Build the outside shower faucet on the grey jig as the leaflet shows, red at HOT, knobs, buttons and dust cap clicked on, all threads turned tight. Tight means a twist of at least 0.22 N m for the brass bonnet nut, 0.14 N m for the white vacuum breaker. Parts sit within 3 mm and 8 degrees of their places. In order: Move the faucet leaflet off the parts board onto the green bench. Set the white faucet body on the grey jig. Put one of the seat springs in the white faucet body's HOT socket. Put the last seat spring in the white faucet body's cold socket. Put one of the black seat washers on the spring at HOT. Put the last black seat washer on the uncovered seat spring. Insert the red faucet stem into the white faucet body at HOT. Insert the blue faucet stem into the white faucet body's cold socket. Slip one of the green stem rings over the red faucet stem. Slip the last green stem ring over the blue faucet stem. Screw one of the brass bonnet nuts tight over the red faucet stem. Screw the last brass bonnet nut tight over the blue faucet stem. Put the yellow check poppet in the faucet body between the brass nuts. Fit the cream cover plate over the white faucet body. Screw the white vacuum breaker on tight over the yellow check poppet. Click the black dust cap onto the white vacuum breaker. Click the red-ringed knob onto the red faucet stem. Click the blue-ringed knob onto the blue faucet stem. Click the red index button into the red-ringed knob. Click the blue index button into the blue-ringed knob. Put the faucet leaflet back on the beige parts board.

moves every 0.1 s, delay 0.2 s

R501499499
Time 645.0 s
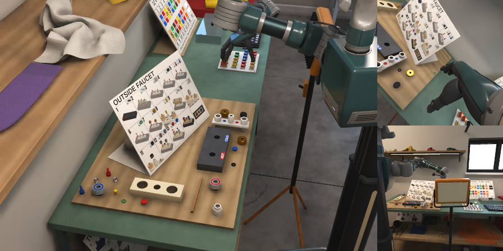C537 R549733667499600500401499490096t515488623i521606624m504606625r487607622l472604602e534658609

hold
Ri501500500r500489501l500498501
Ri502500500m501500500r500458494l502476507
Ri502500500m502500500r502437467l506446496
Rm502500500r503450448l507439468
Rl505462455
Rl501489465
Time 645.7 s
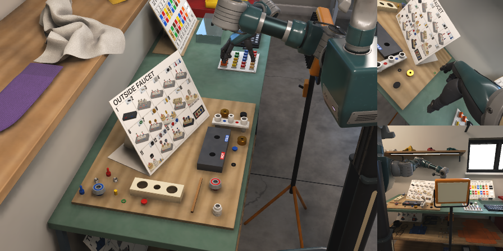C537 R549733667499600500401499490096t515488623i523605624m505606625r488550602l476562605e534658609

Rl500500486
Rr500500495l501500495
R502497499l501501497
R502491499r500501497l500501497e500492502
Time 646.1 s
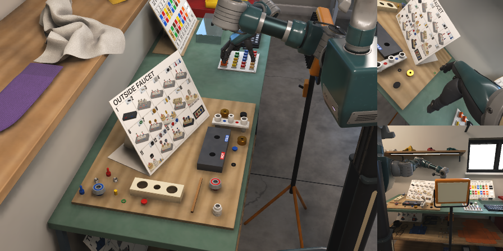C537 R549733667499600500401499490096t515488623i523606624m506606625r490540570l478538563e534658609

R501482499l500501499e500483502
R501474499e500476501
R501471498e501475500
R501473498e501477500
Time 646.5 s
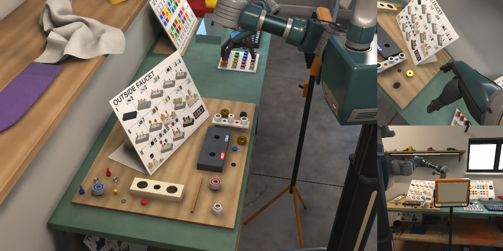C537 R549728667499600500401499490096t515488623i523606624m506606625r490540566l479539560e534652609

R501478499e500480502
R502478500e500480503
R501478500e500480503
R501481499e500481503
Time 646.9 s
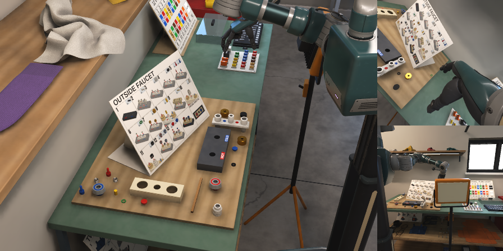C537 R549718667499600500401499490096t515488623i523606624m506606625r490540566l479539560e534643609

R501489498e499487503
hold
hold
hold
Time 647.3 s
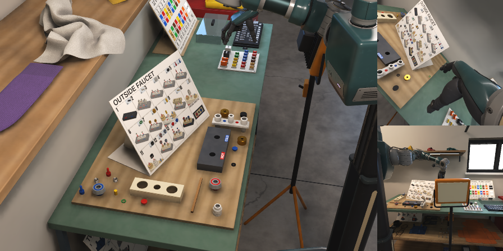C537 R549711667499600500401499490096t515488623i523606624m506606625r490540566l479539560e534637609

hold
hold
B501500498
B505498489
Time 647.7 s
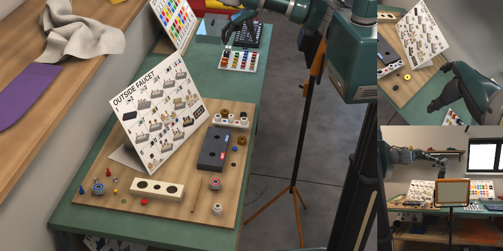C537 R549712667499600500401499490096t515488623i523606624m506606625r490540566l479539560e534637609

B512494472
B521490454
B528486439
B531484432
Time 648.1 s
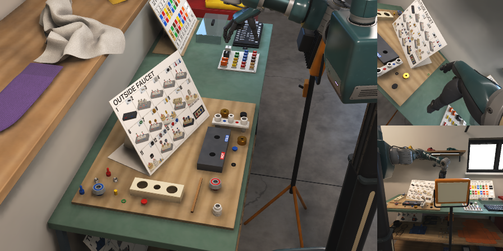C537 R553711673499600500400499496096t515488623i523606624m506606625r490540566l479539560e533637617

B531484431
B528486437
B523489449
B515492466
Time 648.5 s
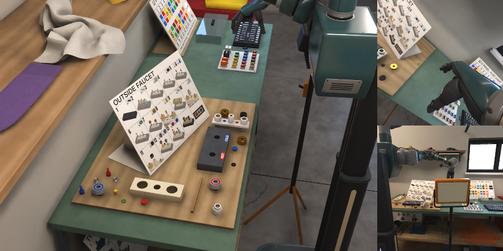C537 R563712693500600500401500515096t515488623i523606624m506606625r490540566l479539560e534637641

B506497485
hold
hold
hold
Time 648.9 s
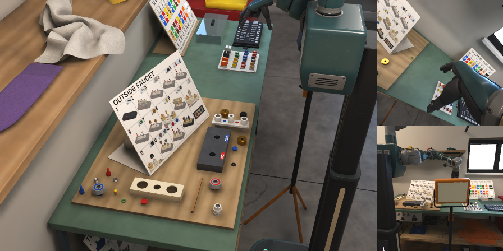C537 R568712698499600500402499521096t515488623i523606624m506606625r490540566l479539560e536637648

hold
hold
hold
hold
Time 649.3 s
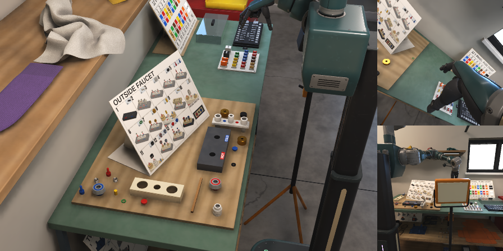C537 R568712698499600500402499521096t515488623i523606624m506606625r490540566l479539560e536637648

hold
hold
hold
R498491498500494500500t500505501i500491501m500494500e504489501
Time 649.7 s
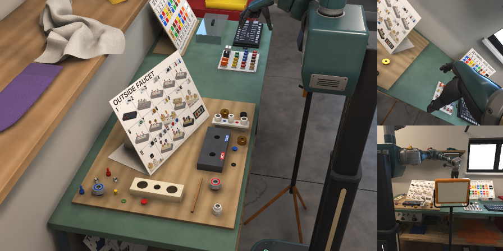C537 R568712698499600500402499521096t515488623i523606624m506606625r490540566l479539560e536637648

R494484498500487499500t500511501i500486501m500489500e506479499
R486483498500482498500t500511501i501486500m500488500e506477496
R478489497500479498500t500513500i501489500m500488500e504479493
R471495496500476498500t500512500i500488500m500488500e502483492
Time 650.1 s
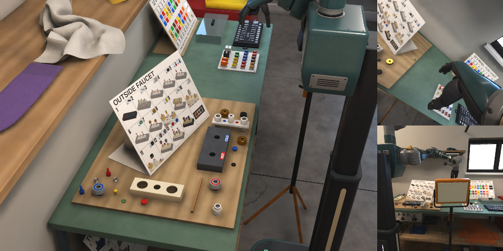C537 R565707697501600500400501507081t515498624i523592625m506596625r490540566l479539560e537631647

R469499496500474498500t500512500i500487500m500488500e503485494
R467501496500471498500t500513500i500494500m500488500e500494495
R467502496501469498500i500495500m500495500e497502495
R466504496501467497500t500503500m500495500e498500496
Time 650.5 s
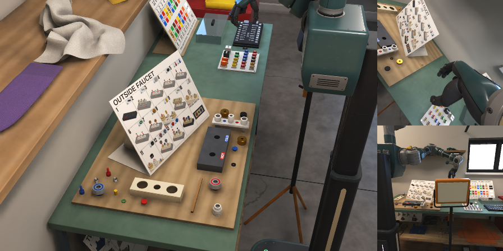C537 R553706696504600501404504471052t515512624i524578625m506581625r490540566l479539560e538625643

R465505495501465497500t500502500m500497500e498502498
R465504496502463498500t500507499i500496499m500495499r500500499l500500499e500500500
R467504495502463499500t500501500i500499500m500499500e499503501
R468503496503463499500t500505500i500497500m500497500e497507500
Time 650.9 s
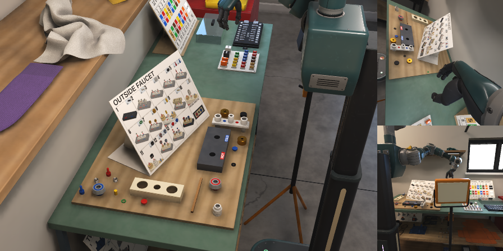C537 R538708695507600506430509430042t515518624i524575625m506576625r490541566l479539560e536625641

R469503496503463499500t500498500i500502500m500501500
R469504496503463499500t500498500
R470503496503464499500i500502500
R471503495503464500500
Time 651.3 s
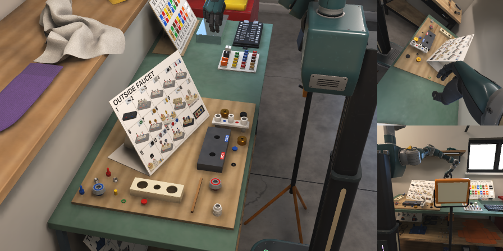C537 R525710694503599513474513404040t515519624i524575625m506575625r490540566l479539559e534629639

R472503496503463500500
R472503495503463501500
R472503495503463501500
R473503494503463502500
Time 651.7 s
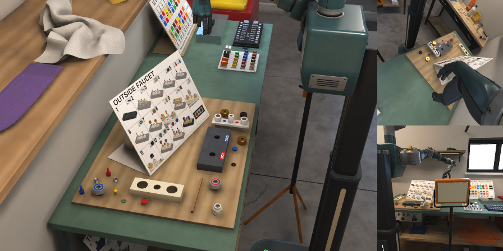C537 R512712693495598517525518405042t515518624i524575625m506576625r490540566l479539559e531635635

R474502493503463502500
R474501491502464502500
R475501490502464502500
R475501489502463503500e496504488
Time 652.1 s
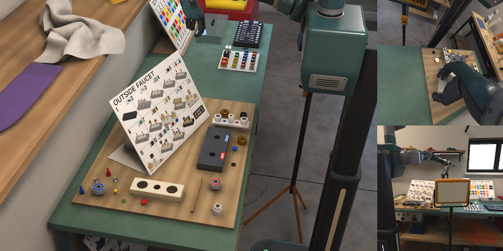C537 R501713690484598515568522430042t515518624i524575625m506576625r490540566l479539559e528640631

R476501488502463503500e498496490
R476500487501463503500e501489495
R477499486501463503500e503484496
R477499485500463504500e504483498
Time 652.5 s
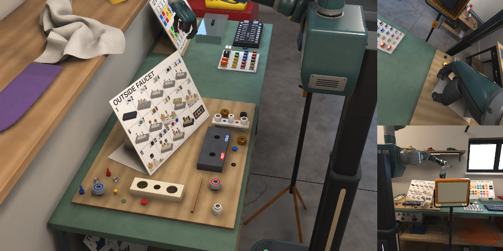C537 R490713685475596507593526474042t515518624i524575625m506576625r490540566l479539559e527638625

R478499484500463504500e504483500
R478499483499463503500e505485502
R478498482499463503500e503489498
R478498480499464503500e500495491
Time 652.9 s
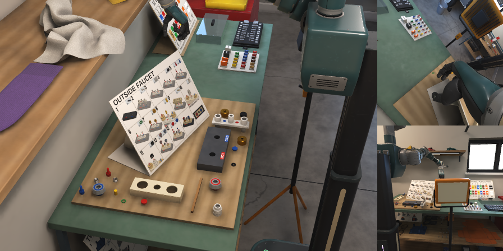C537 R480713679470595492592531523042t515518624i524575625m506576625r490540566l479539559e529630624

R479499478498464503500e498499485
R481498476498463503500e497499484
R482497476497463503500e498499484
R484497473497463502500e499499484
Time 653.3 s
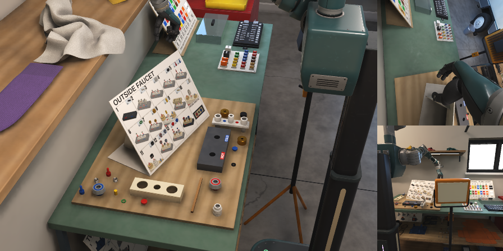C537 R471713670475594475568535565042t515518624i524575625m506576625r490540566l479539559e529627618

R485497472497463501500e499500485
R487497470497463501500e499499485
R487497468496463501500e500499486
R489497466496463501500e500500486
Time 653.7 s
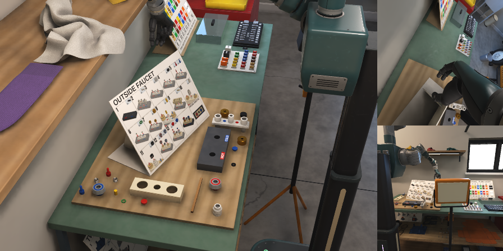C537 R465712659489592462526539588042t515518624i524575625m506576625r490540566l479539559e529625611

R490497465496463500500e499502487
R490496464497464500500e499503486
R490496464497464499500e498505487
R490496464497466499500e498507489
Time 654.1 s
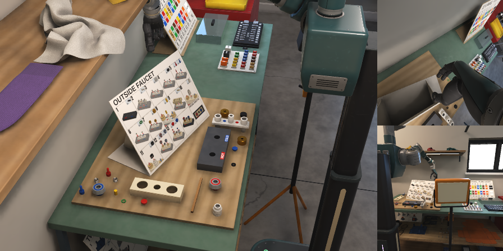C537 R462711645510590458480544588042t515518624i524575625m506576625r490540566l479539559e529625605

R491496465497469499500e497508490
R492497465497472499500e498507492
R492497467497474499500e497509493
R493497469498477498500e497510495
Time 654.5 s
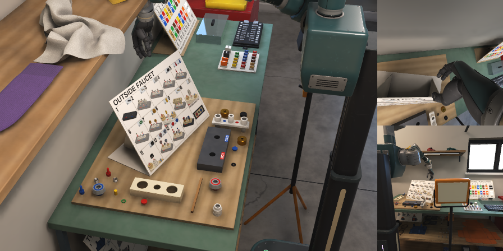C537 R458709632529588463445547569042t515518624i524575625m506576625r490540566l479539559e529626599

R493497472499480499500e497510495
R495498476499485499500e497509496
R497499482499489499500
R499499490499494499500
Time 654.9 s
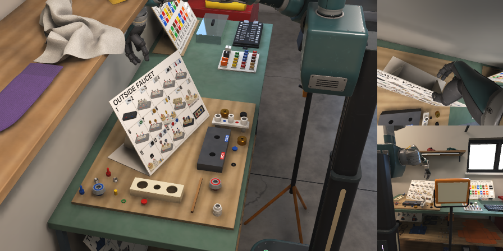C537 R456708621540587472429549550042t515518624i524575625m506576625r490540566l479539559e529629596

hold
hold
R502499499500500501500
hold
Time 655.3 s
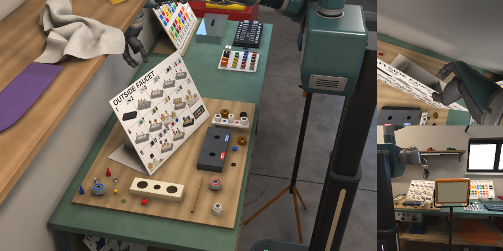C537 R455708619543586473427550546042t515518624i524575625m506576625r490540566l479539559e528630596

hold
hold
hold
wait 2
R502499497
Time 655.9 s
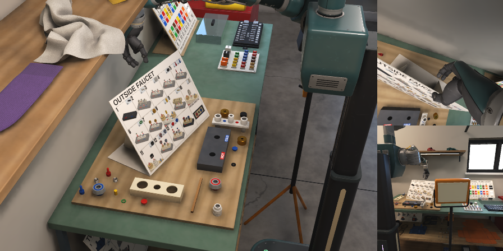C537 R455708619542587474426550546042t515518624i524575625m506576625r490540566l479539559e528629596

R503499497
hold
hold
hold
R505506494
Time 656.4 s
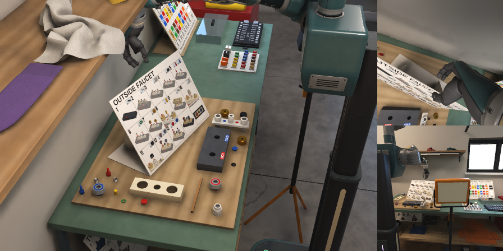C537 R456708618542587474426550546042t515518624i524575625m506576625r490540566l479539559e529629595

R507512490500499499500
R506511490
hold
hold
hold
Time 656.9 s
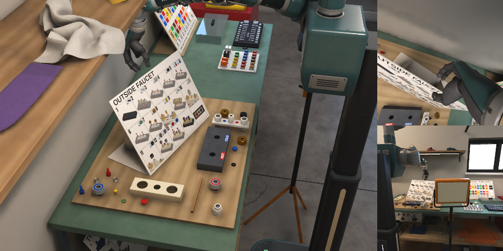C537 R457712616543586474426550545042t515518624i524575625m506576625r490540566l479539559e529630593

hold
R501500501500501500500
R500502507501503501500
R499504515503507502500
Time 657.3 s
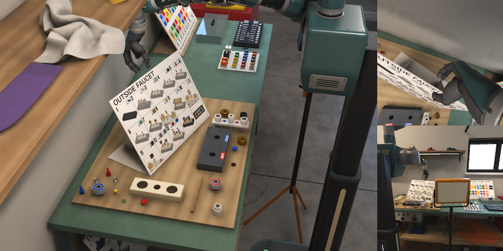C537 R457712616543586474426551545042t515518624i524575625m506576625r490540566l479539559e529630593

R499507525504511503500
R499509534506514503500e494515508
R499512544507517504500l500500501e493520510
R499513551509520506500e493520512
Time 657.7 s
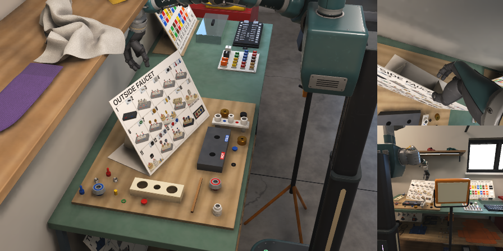C537 R456714624538588472431547555042t515518624i524575625m506576625r490540566l479539559e527632596

R501513561511523507500
R503512569513526509500
R506511577515527510500
R510509583517528512500
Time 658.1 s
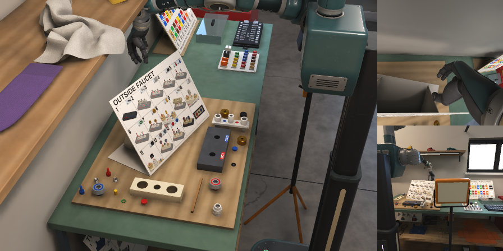C537 R454720646523594475447534578043t515518624i524575625m506576625r490540566l479539560e525640601

R514505588519528514500e495534521
R517500591521528516500e498536521
R520494591523526518500e498538523
R522486590525523520500e501539524
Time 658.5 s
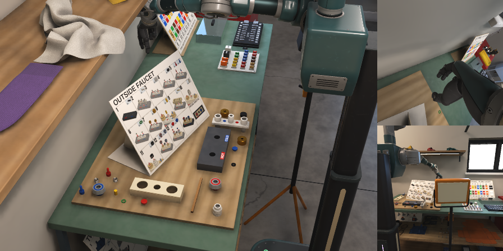C537 R457723682499600493479507597043t515518624i524575625m506576625r490540566l479539560e523651609

R523479586526520522500e503541525
R522472579527516523500e507543523
R518466569528511524500
R513462558528505524500
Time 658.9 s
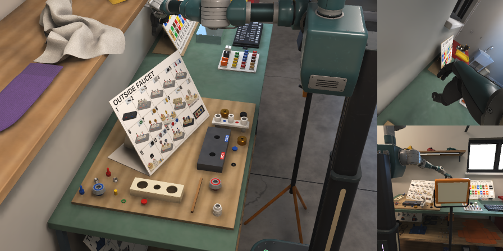C537 R464718720475593528513474596043t515518624i524575625m506576625r490540566l479539560e524665618

R506460545526499524500
R499461532524493523500
R491465517522487521500
R484473503518482519500
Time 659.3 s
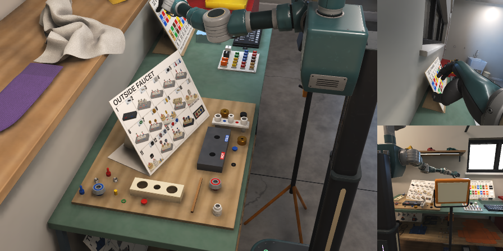C537 R467702744451565558531450581043t515518624i524575625m506576625r490540566l479539560e529681626

R477483489513477516500
R473493478510473511500
R472501473509469502500e531533528
R478505476511468491500
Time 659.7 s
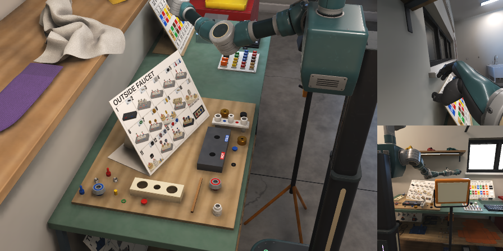C537 R458692745424537553525440576043t515518624i524575625m506576625r490540566l479539560e538697634

R490504486514470483500
R502501494517474480500e522500537
R510500498518478479500e517494533
R514499498518480480500e515491530
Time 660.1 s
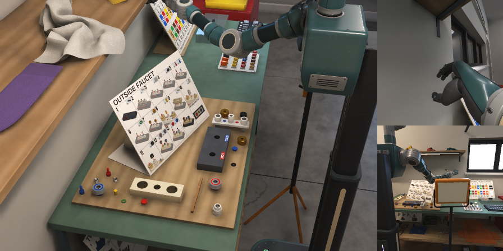C537 R450694737413542525485428568043t515518624i524575625m506576625r490540566l479539560e548703646

R517501498517481481500e515490529
R520502499516482483500e514488527
R521503499515483485500e513488525
R522504499513485486500e513489522
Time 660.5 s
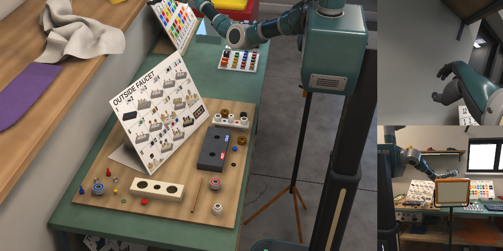C537 R456696736421559515450423540043t515518624i524575625m506576625r490540566l479539560e554700656

R521504498511487488500e510490519
R520503499509488489500
R518503498507490491500
R516502498505492493500
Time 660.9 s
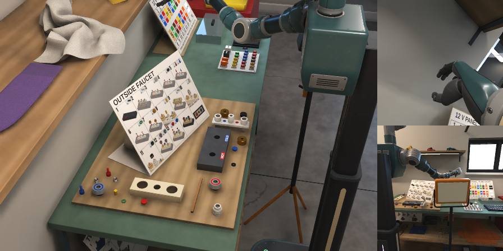C537 R464698737430570512431429515043t515518624i524575625m506576625r490540566l479539560e558698663

R512501498504494495500
R508500498503496497500
R505499498502498498500
hold
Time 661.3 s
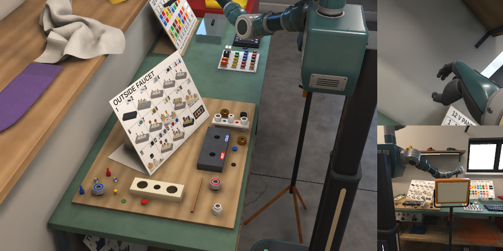C537 R469700737436576510424435502043t515518624i524575625m506576625r490540566l479539560e561696666

hold
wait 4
R501498497
hold
hold
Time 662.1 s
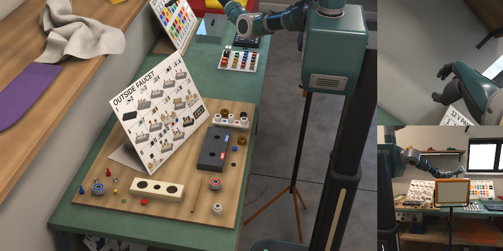C537 R470700737436577510423436500043t515518624i524575625m506576625r490540566l479539560e561696667

hold
hold
R500498495499499500500
R497497491498498499500
R493496486498497498500
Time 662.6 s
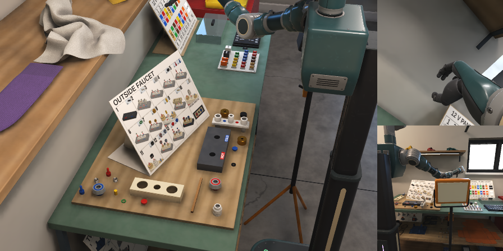C537 R470699736436577510423436500043t515518624i524575625m506576625r490540566l479539560e561696667

R490495481497496496500e496491502
R487494475495495495500e497491503
R485494471494495493500e496489504
R483496467493494491500e495487503
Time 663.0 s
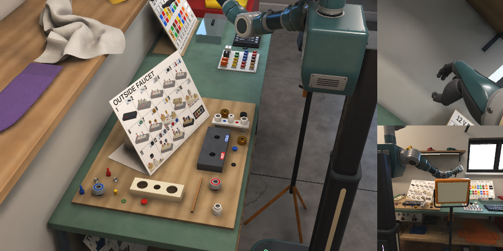C537 R466698729440580503420440499043t515518624i524575625m506576625r490540566l479539560e560695667

R483498463493494489500e494486503
R484500460492494488500e494486503
R486503458492495486500e494487502
R488505457491497484500e493486502
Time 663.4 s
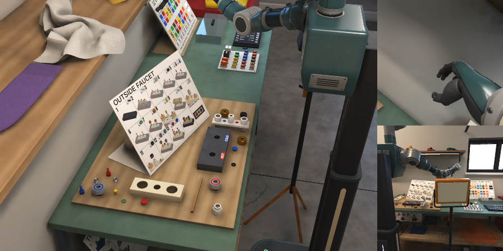C537 R459698715453588490412452497043t515518624i524575625m506576625r490540566l479539560e558691667

R491509458492499481500e493485501
R494512459493500480500e492484501
R499516462493502479500e493485501
R502517465494504478500e493485500
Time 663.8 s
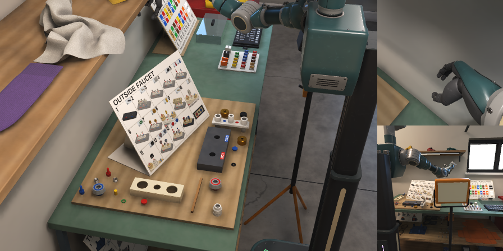C537 R455702698477595479403476499043t515518624i524575625m506576625r490540566l479539560e556687668

R506519470496506478500e493485501
R508520475498508478500e494486499
R511521480499510479500e494487499
R513521484500512479500e495488498
